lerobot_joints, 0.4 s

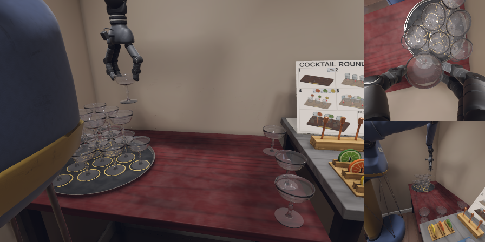R joints 108 11 -112 95 -71 15 102, 759 73 343, 0 -1 -100, 32 95 -1, 80, tips 0 -53 176, 15 49 178, -15 49 178. Torso joints 805. Camera -13 -315 446, 92 20 -34, 21 -98 -3
{"j1.pos": 107.9, "j2.pos": 11.1, "j3.pos": -111.7, "j4.pos": 95.1, "j5.pos": -70.8, "j6.pos": 15.3, "j7.pos": 102.3, "grip.pos": 52, "thumb_x.pos": 0.0, "thumb_y.pos": -53.3, "thumb_z.pos": 176.5, "index_x.pos": 15.2, "index_y.pos": 49.5, "index_z.pos": 178.0, "middle_x.pos": -15.2, "middle_y.pos": 48.7, "middle_z.pos": 177.8, "t1.pos": 804.7}

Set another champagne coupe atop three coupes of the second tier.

{"j1.pos": 110.6, "j2.pos": 3.1, "j3.pos": -111.4, "j4.pos": 93.6, "j5.pos": -68.9, "j6.pos": 18.9, "j7.pos": 109.1, "grip.pos": 43, "thumb_x.pos": 0.0, "thumb_y.pos": -42.7, "thumb_z.pos": 175.7, "index_x.pos": 15.2, "index_y.pos": 40.8, "index_z.pos": 177.2, "middle_x.pos": -15.2, "middle_y.pos": 40.1, "middle_z.pos": 177.0, "t1.pos": 804.6}
